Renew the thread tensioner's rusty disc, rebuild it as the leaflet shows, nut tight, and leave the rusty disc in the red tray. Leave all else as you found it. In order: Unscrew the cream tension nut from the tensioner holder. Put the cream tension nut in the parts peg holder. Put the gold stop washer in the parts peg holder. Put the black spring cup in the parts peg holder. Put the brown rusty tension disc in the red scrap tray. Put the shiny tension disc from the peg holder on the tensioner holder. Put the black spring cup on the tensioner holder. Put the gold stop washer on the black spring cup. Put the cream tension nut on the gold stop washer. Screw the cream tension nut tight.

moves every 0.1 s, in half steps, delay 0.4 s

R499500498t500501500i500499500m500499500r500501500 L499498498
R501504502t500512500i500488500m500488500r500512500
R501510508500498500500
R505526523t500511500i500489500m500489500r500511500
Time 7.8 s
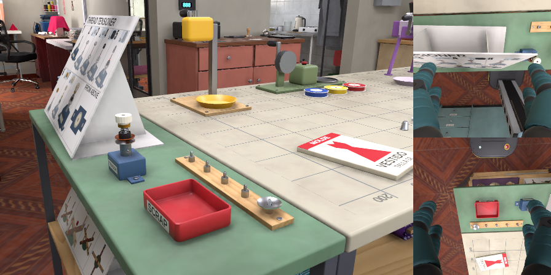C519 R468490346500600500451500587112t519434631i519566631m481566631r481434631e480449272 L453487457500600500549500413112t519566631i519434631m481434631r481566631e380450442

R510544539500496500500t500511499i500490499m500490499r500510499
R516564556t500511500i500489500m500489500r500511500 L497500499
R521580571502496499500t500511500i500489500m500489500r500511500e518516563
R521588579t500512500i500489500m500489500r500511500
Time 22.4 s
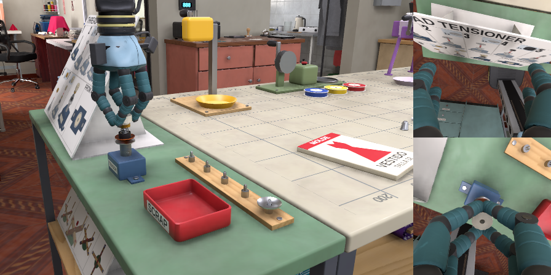C519 R466543406501600500589499454000t519495630i519507631m481506630r481495631e479454338 L431487474500600500563500423112t519566631i519434631m481434631r481566631e362450446

R501500497500360500500
R499500498500360500500m500490496e518530498
R499500498500362500500r500512494
R499500498498362501500
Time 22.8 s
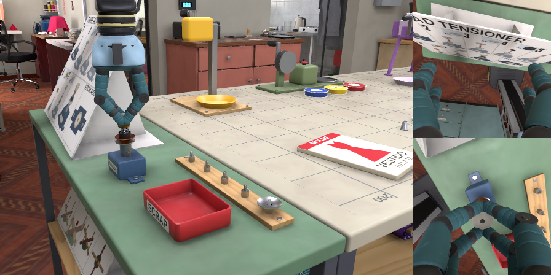C519 R466543406500600500596500529000t519496630i519507631m481505629r481497630e484459337 L431487474500600500563500423112t519566631i519434631m481434631r481566631e362450446

R499500498498360501500i500487494e513526500
R499500498500360500500m500490495
R499500498500360500500
R499500498500360500500e510524499
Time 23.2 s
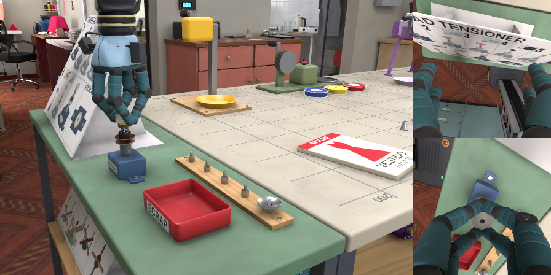C519 R466543406501600500548500588000t519496630i519507631m481504630r481496631e487463336 L431487474500600500564500423112t519566631i519434631m481434631r481566631e362450446

R499500498500362500500
R499500498500362500500
R499500498500360500500e508520499
R499500498498360501500
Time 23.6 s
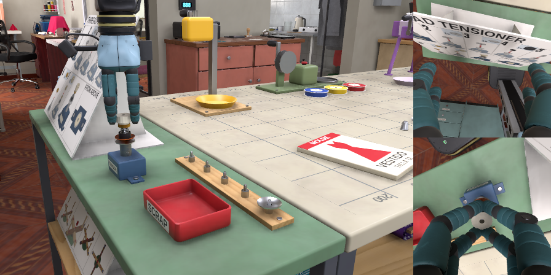C519 R466543406500600500472500596000t519496630i519507631m481504630r481496631e490468335 L431487474500600500563500423112t519566631i519434631m481434631r481566631e362450446

R499500498500360500500
R501500497500360500500e505518503
R501500497500360500500
R501500497500360500500
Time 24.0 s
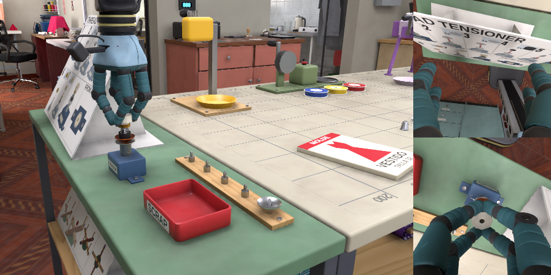C519 R466542406500600500412500548000t519496630i519507631m481504630r481496631e491471335 L431487474500600500563500423112t519566631i519434631m481434631r481566631e362450446

R499500498499362498500e503514501
R499500498500362500500
R499500498500360500500
R499500498500360500500e504514499
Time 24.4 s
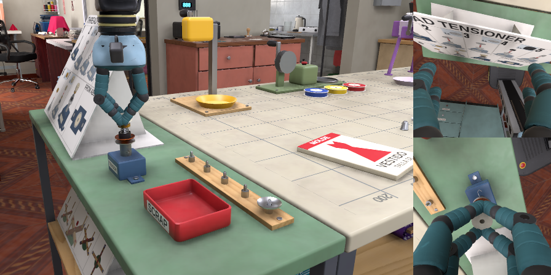C519 R466543406500600500404500472000t520498629i519505630m481504630r481496631e492474335 L431487474500600500563500423112t519566631i519434631m481434631r481566631e362450446

R499500498500368500500
R501500497500404500500
hold
R501500497502478499500
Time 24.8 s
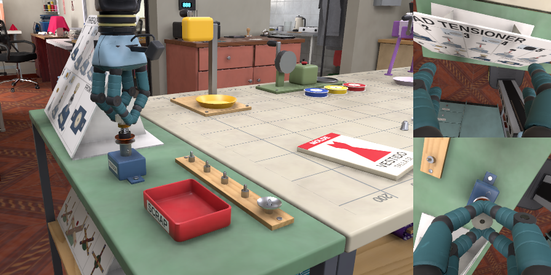C519 R466543406500600500452500412000t520498629i519505630m481504630r481496631e493477335 L431487474500600500564500423112t519566631i519434631m481434631r481566631e362450446

hold
hold
hold
R499500498500502500500t499503498i500491495m500492496r500510494
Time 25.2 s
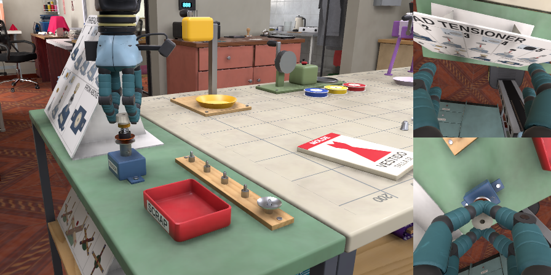C519 R466543406500600499500499400000t519498629i519505630m481504630r481497631e493479335 L431487474500600500563500423112t519566631i519434631m481434631r481566631e362450446

Rt499497501i500499499m500500499r500501498
R501500497500504500500t499490502i500507501m500508501r500492500
R501498497500512500500t499487502i500511501m500511502r500488501
R499498498500546500500t499487501i500511501m500512502r500487501
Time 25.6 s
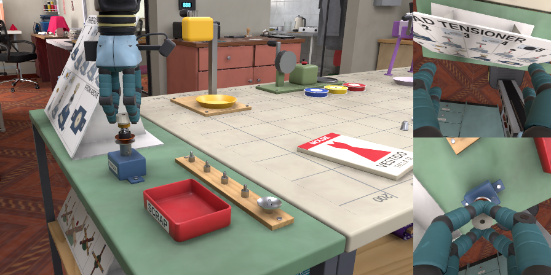C519 R466543406500600500502500400000t519498629i519505630m481504630r481497631e494479335 L431487474500600500564500423112t519566631i519434631m481434631r481566631e362450446

R499498496500584500500t500493501i500509501m500510502r500489501e496488501
R499500496500616500500t500498501i500504501m500505501r500496501
R499498496500632500500t500501500i500500501m500501500r500500501
R499500498500638500500i500499500m500498500r500502500e494482502
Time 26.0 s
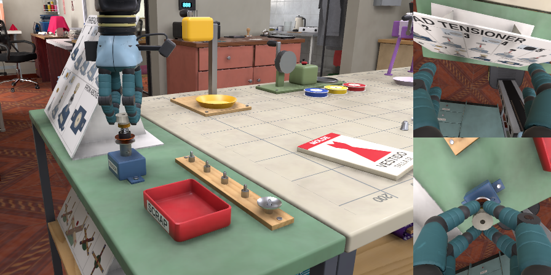C519 R466543406500600500498500400007t518488631i519511630m481511630r481490630e494479335 L431487474500600500563500423112t519566631i519434631m481434631r481566631e362450446

R499498498500642500500
R499498498500642500500
R501500496500642500500e494484502
R501498497502642499500
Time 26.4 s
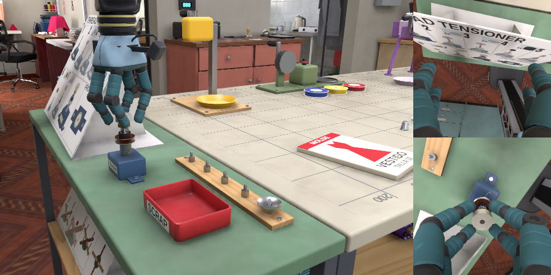C519 R466543406500600500440500420016t518484631i519516632m481517631r481484632e493477335 L431487474500600500563500423112t519566631i519434631m481434631r481566631e362450446

R501498497500642500500
R499498498500642500500e492482502
R499500498500642500500
R499500496500642500500
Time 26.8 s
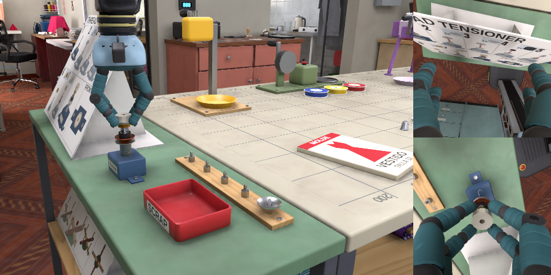C519 R466543406500600500401500487015t518485631i519515631m481515631r481485631e492474335 L431487474500600500563500423112t519566631i519434631m481434631r481566631e362450446

R499498496502642499500e490480503
R499498496502642499500
R499498496500642500500e487476504
R499498498500642500500
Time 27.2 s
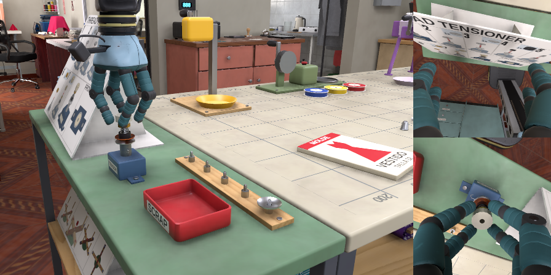C519 R466543406500600500422500562015t518485631i519515631m481515631r481485631e491471335 L431487474500600500563500423112t519566631i519434631m481434631r481566631e362450446

R501498497500642500500e485474505
R501500497502642499500
R499500496502642499500
R499498496502642499500e482474504
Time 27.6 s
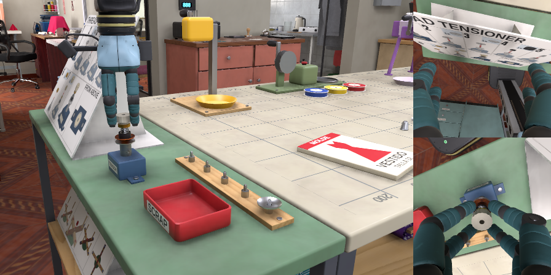C519 R466543406500600500490500599015t518485631i519515631m481515631r481485631e490468335 L431487474500600500564500423112t519566631i519434631m481434631r481566631e362450446

R501498496502642499500
R499498498502642499500e477470507
R499498498500642500500
R499498498500642500500e473470509
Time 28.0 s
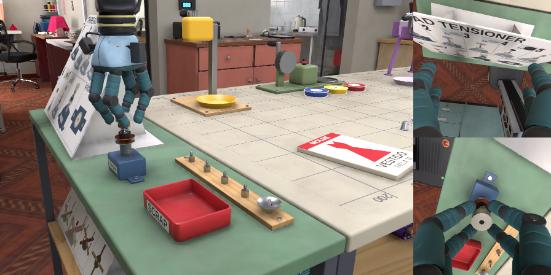C519 R466543406500600500564500577015t518485631i519515631m481515631r481485631e487464336 L431487474500600500563500423112t519566631i519434631m481434631r481566631e362450446

R501500497500642500500
R501498497502642499500
R499498498502634499500e469472508
R499498496502598499500
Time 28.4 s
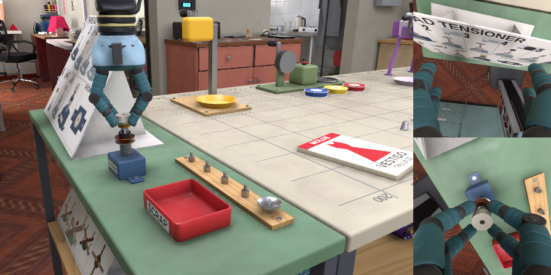C519 R466543406500600500600500507015t518485631i519515631m481515631r481485631e484459337 L431487474500600500563500423112t519566631i519434631m481434631r481566631e362450446

hold
R499498496500522500500
hold
R501500497
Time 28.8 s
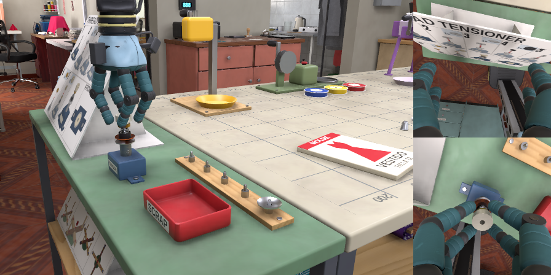C519 R466543406500600500576500435015t518485631i519515631m481515631r481485631e480454338 L431487474500600500564500423112t519566631i519434631m481434631r481566631e362450446

hold
Rt500505500i500495500m500494500r500505500
R499498496500498500500
Rt500505500i500495500m500494500r500505500
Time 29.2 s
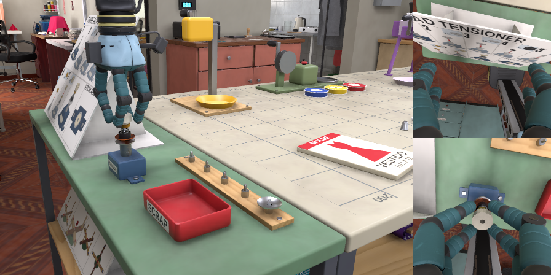C519 R466542406500600500565500424015t518485631i519515631m481515631r481485631e478452338 L431487474500600500564500423112t519566631i519434631m481434631r481566631e362450446

R499498496500496500500t500505500i500495500m500494500r500505500
Rt500505500i500495500m500494500r500505500
R499500498500496500500t500503500i500495500m500499499r500505500
R499500498500474500500i500498499m500496498r500502499
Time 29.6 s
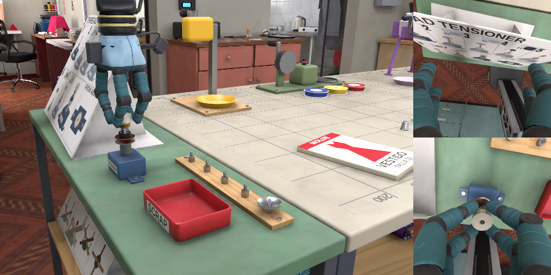C519 R466543406500600500566500424007t518489631i519512631m481510631r481488631e478453338 L431487474500600500563500423112t519566631i519434631m481434631r481566631e362450446

R501500497500434500500t500504498i500493497m500491496r500506497
R501500497500396500500t500507496i500489494m500486494r500511494e524524497
R501500497500370500500t500507496i500488494m500486494r500512494
R501498497500360500500t500507497i500487494m500487494r500513494
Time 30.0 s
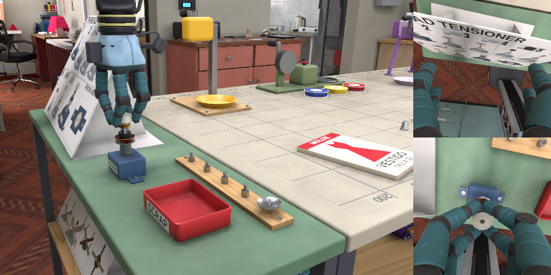C519 R466542406500600500567500426000t518492631i519508632m481508632r481493632e478453338 L431487474500600500564500423112t519566631i519434631m481434631r481566631e362450446

R499498498500356500500t500507497e527532493
R499498498500354500500
R499498498501352502500e522530495
R499498498501352502500
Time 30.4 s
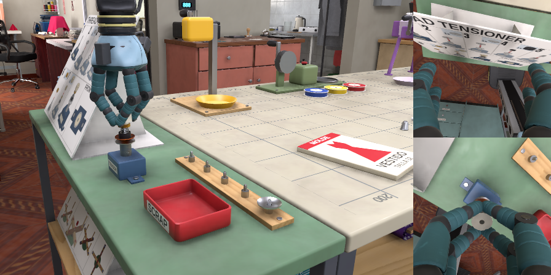C519 R466543406500600499596500474000t519495630i519506630m481504631r481493631e481456338 L431487474500600500563500423112t519566631i519434631m481434631r481566631e362450446

R499498498500352500500e520528496
R499498498500352500500
R499498498500354500500e516528497
R499500498500354500500
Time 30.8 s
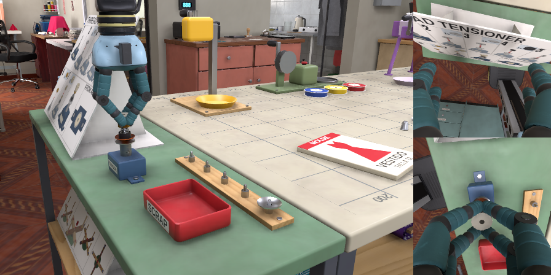C519 R466543406500600500585500553000t519495630i519506630m481504631r481493631e485461336 L431487474500600500563500423112t519566631i519434631m481434631r481566631e362450446

R499500496500354500500e512524498
R501500496500352500500
R501498496498352501500
R501500497498352501500e507522502
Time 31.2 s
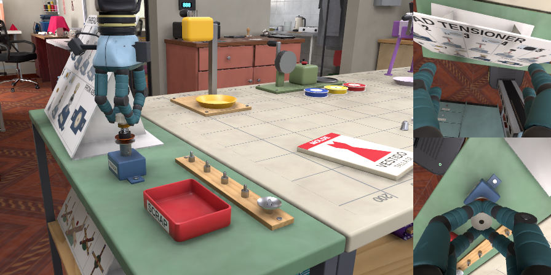C519 R466543406500600500519500598000t519495630i519506631m481504631r481493631e489466336 L431487474500600500563500423112t519566631i519434631m481434631r481566631e362450446

R501500497500352500500
R501498497500352500500
R501498497500352500500e506520500
R501498497500354500500
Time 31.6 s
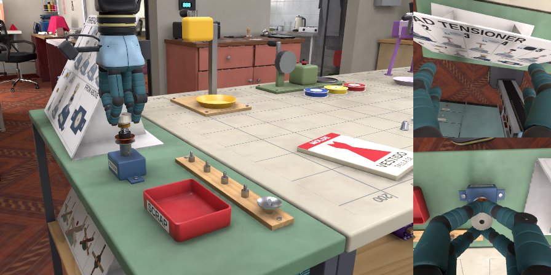C519 R466543406500600500440500580000t519495630i519506631m481504631r481493631e491470335 L431487474500600500563500423112t519566631i519434631m481434631r481566631e362450446

R499498498500354500500e504516501
R499500498500354500500
R499500498500352500500m500487494e503514501
R499500498500352500500
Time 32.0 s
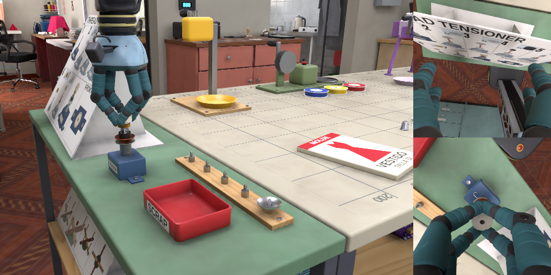C519 R466543406500600500401500510000t519497629i519504630m481504631r481493631e492473335 L431487474500600500564500423112t519566631i519434631m481434631r481566631e362450446

R499498498500352500500
R499498498500352500500e503514501
R501500497500352500500
R501500497502378499500
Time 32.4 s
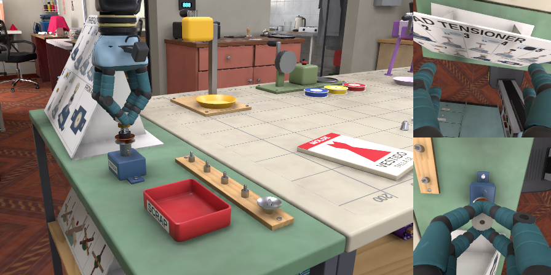C519 R466543406500600500425500434000t519497629i519504630m481504631r481493631e493476335 L431487474500600500563500423112t519566631i519434631m481434631r481566631e362450446

R499500498502422499500
hold
R499500498500486500500
hold
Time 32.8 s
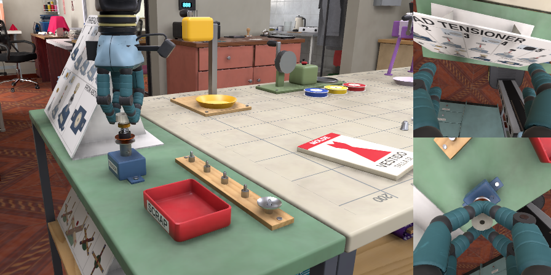C519 R466543406500600499488499401000t519497629i519504630m481504631r481493631e493478335 L431487474500600500563500423112t519566631i519434631m481434631r481566631e362450446

hold
hold
hold
R501500497500502500500t499500500i500495497m500493496r500508496
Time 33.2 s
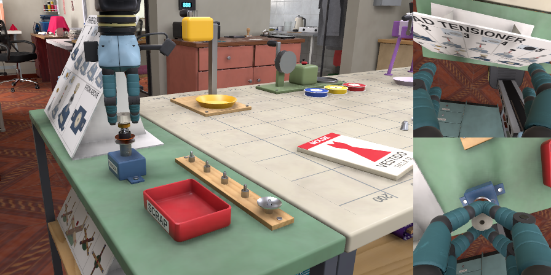C519 R466543406500600500522500402000t519497629i519504630m481504631r481493631e494480335 L431487474500600500564500423112t519566631i519434631m481434631r481566631e362450446

R501500497500504500500t499493501i500504500m500503499r500499499
R499500498502512499500t500489502i500510501m500510500r500493500
R499498498502546499500t500488502i500512502m500511500r500493500e498490501
R501498497502588499500t500491502i500511502m500511501r500494501
R501498496500620500500t500497501i500507501m500508501
R499500496500638500500i500502500m500502500e495488504
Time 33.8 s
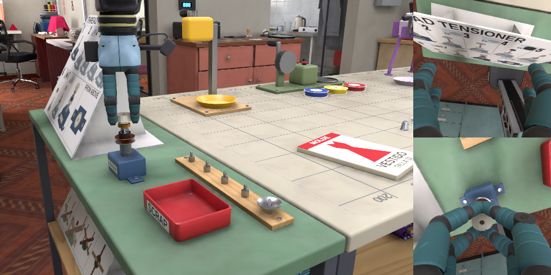C519 R466543406500600500521500402000t519496629i519504629m481505631r481492631e494480335 L431487474500600500563500423112t519566631i519434631m481434631r481566631e362450446

R499498496500644500500i500499500m500499500r500499500
R499498498500646500500e493482504
R499498498500646500500
R499498498500646500500e493484504
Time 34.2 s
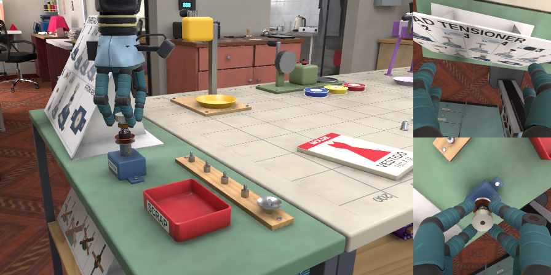C519 R467543406500600500473500404017t519484632i519517631m481517631r481486631e494478335 L431487474500600500563500423112t519566631i519434631m481434631r481566631e362450446

R499500496500648500500
R499500496500648500500e492482502
R499498498502648499500
R501498497500646500500e492480502
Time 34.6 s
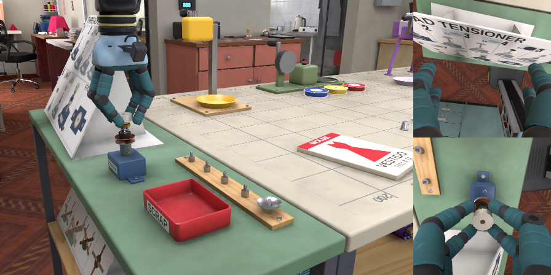C519 R466542406500600500411500453015t519484632i519515631m481515631r481485631e493476335 L431487474500600500563500423112t519566631i519434631m481434631r481566631e362450446

R499498498502646499500
R501500496500646500500e490480503
R499500496500648500500
R499498498502648499500e489478504
